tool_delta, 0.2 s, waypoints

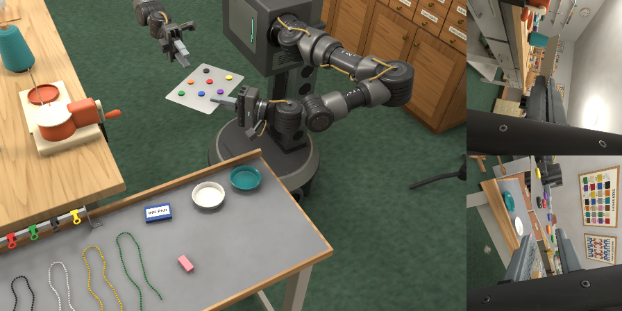R -147 752 1138, 47 7 -88, 3 -100 -6, 30. L -51 760 948, -94 1 33, -1 -100 0, 1. Camera 946, 0 72 69, 100 0 0

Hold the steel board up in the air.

R501498516493500500500 L490506521499493500499
